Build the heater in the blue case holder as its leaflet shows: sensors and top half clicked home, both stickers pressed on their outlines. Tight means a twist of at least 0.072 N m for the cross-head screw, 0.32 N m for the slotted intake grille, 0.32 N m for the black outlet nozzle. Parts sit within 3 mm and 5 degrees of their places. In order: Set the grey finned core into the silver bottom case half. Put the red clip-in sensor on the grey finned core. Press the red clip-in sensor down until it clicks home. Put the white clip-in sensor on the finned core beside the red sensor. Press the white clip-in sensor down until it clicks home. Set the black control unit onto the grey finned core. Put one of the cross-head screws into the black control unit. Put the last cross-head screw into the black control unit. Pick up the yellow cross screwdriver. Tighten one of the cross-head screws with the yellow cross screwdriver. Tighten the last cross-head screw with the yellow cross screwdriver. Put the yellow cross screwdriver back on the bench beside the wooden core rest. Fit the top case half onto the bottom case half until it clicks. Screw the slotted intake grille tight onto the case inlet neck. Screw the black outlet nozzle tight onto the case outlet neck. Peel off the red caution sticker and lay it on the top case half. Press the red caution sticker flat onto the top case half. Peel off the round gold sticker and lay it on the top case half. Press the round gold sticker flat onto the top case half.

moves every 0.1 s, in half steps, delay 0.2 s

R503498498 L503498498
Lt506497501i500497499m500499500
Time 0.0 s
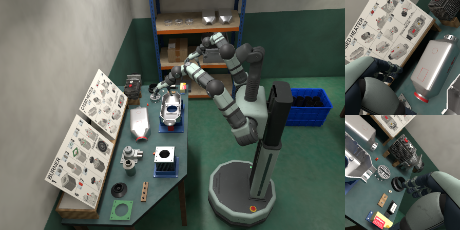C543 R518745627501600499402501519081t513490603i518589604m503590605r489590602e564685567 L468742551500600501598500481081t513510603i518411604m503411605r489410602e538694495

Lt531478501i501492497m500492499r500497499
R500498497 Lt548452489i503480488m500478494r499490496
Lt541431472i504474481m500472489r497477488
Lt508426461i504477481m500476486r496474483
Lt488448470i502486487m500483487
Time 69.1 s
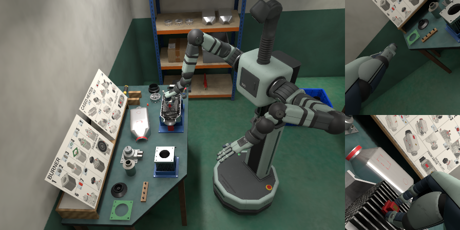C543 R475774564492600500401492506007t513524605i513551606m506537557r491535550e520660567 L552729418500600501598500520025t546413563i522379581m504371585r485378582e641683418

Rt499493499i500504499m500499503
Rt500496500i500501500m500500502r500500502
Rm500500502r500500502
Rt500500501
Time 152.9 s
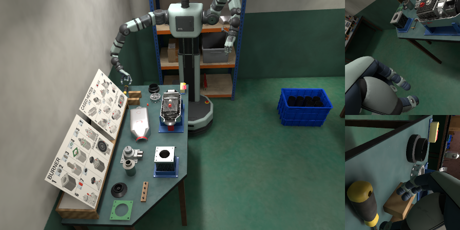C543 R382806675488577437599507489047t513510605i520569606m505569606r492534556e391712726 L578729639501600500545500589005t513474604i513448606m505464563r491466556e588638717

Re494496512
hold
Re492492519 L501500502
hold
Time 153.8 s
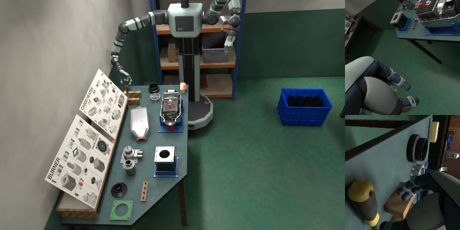C543 R381806675488577438599507489047t513510605i520569606m505569606r492534556e390711730 L578729639501600500545500589005t513474604i513448606m505464563r491466556e588638716

R498522497506508501500
R498520497506506501500
R498516497504506499500
R500510500
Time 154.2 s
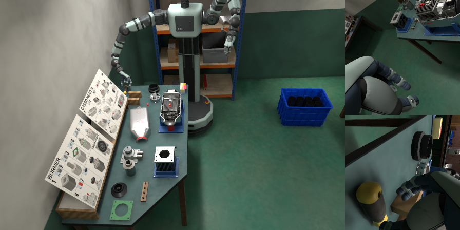C543 R381811674485580441599507485047t513510605i520569606m505569606r492534556e390715729 L578729639501600500545500589005t513474604i513448606m505464563r491466556e588638716

hold
hold
hold
hold
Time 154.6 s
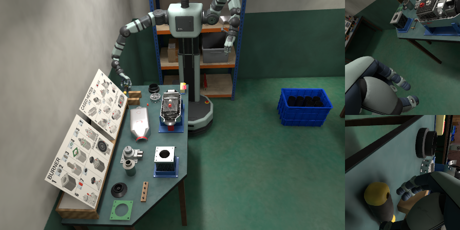C543 R380813674484581443598507483047t513510605i520569606m505569606r492534556e391717729 L578729639501600500545500589005t513474604i513448606m505464563r491466556e588638716

hold
R503496500
R503494500
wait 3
R501504502
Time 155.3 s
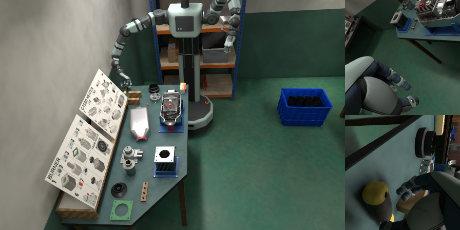C543 R380812674484581443598507483047t513510605i520569606m505569606r492534556e391716728 L578729639501600500545500589005t513474604i513448606m505464563r491466556e588638716

R500510500
R499514498
R497516500
R498516501
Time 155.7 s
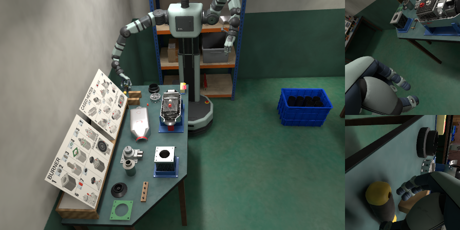C543 R380814673484581443598507483047t513510605i520569606m505569606r492534556e391720729 L578729639501600500545500589005t513474604i513448606m505464563r491466556e588638716

R498512501
R500506500
R501500502
hold
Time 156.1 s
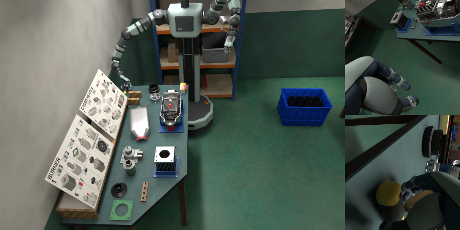C543 R379818673485581443598507483047t513510605i520569606m505569606r492534556e392724729 L578729639501600500545500589005t513474604i513448606m505464563r491466556e588638716

hold
Rt500502500i500498500m500498500
Rt500505500i500495500m500495500
Rm500495500
Rt500505500i500495500m500494500
Rt500504500i500494500m500494500
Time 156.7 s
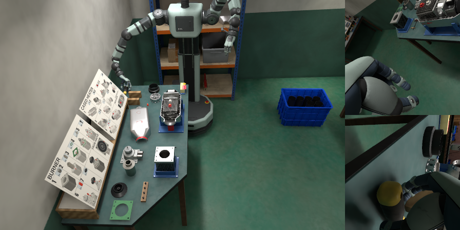C543 R379818673484581443598507483041t513512605i520566606m505566606r492534556e392724729 L578729639501600500545500589005t513474604i513448606m505464563r491466556e588638716

Rt500504500i500494500m500494500
Rt500504500i500494500m500494500
Rt500499500i500494500m500499500
Rt500501500i500498500m500498499
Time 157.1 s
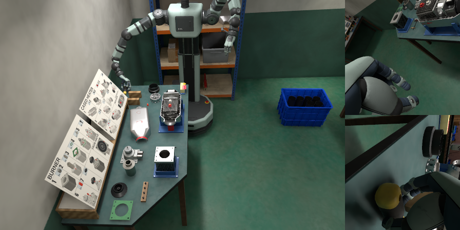C543 R379818673485581443598507483030t513516605i520559606m505560606r492534556e392724729 L578729639501600500545500589005t513474604i513448606m505464563r491466556e588638716

Rt500504499m500497499r500500498
Ri500499499
Rr500500498
Rm500498499r500500498
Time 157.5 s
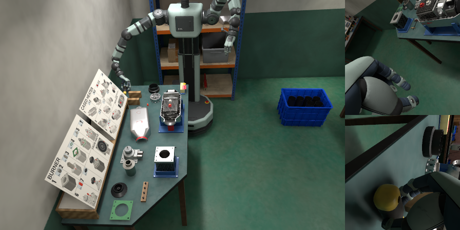C543 R379818673485581443598507483029t512516605i520557606m505559606r492534555e392724729 L578729639501600500545500589005t513474604i513448606m505464563r491466556e588638716

hold
hold
R503482498
R503464495
R503450490
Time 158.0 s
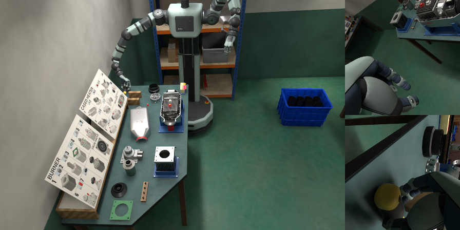C543 R379816673485581443598507483029t512516604i520557605m505559605r492534553e392723729 L578729639501600500545500589005t513474604i513448606m505464563r491466556e588638716

R503444488
R504442482
R504444479
R503446475
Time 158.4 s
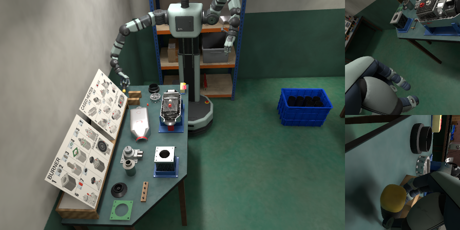C543 R379805670484581443598507483029t512516604i520558605m505558605r492534553e391711727 L578729639501600500545500589005t513474604i513448606m505464563r491466556e588638716

R501448469t502504500
R500452464e501474492
R500456464e503478495
R500462467
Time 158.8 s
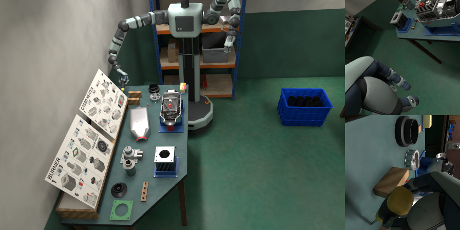C543 R379795663484581443598507483028t513517605i520558606m505557605r492534553e391703725 L578729639501600500545500589005t513474604i513448606m505464563r491466556e588638716

R499470473
R500482484
R502492496t499502499i499497499
hold
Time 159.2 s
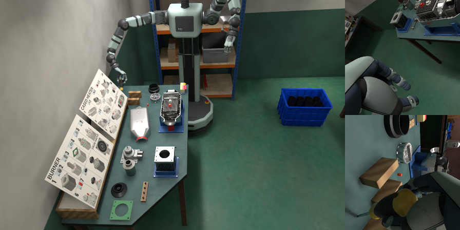C543 R378789657484581443598507483028t514517605i520558606m505557605r492534553e392701724 L578729639501600500545500589005t513474604i513448606m505464563r491466556e588638717

hold
Rt501505500i500496500m500498500
Rt501512498i499493499m500495499r500501499
Rt502520495i499489497m499492497r500501498
Rt502523493i498487496m499491496r500500498
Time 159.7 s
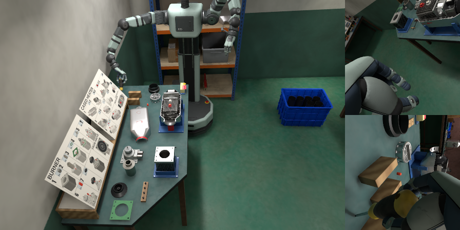C543 R378789657484581443598507483027t513517604i520558606m505556605r492534553e392700724 L578729639501600500545500589005t513474604i513448606m505464563r491466556e588638717

Rt502523493i498486496m500491496r500500498
Rm500491497r500500498
R504492502r500501498
R513464500503500500500r500501498
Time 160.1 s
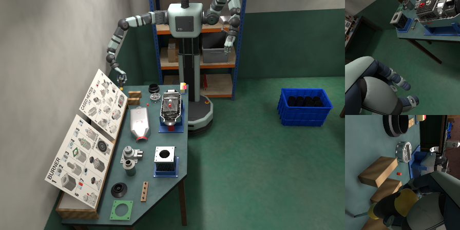C543 R378789657484581443598507483024t513519604i520558605m505555604r492534550e392700724 L578729639501600500545500589005t513474604i513448606m505464563r491466556e588638717

R525430496507500499500
R531398494517500499500
R530382496528500500500
R530374496538500500500
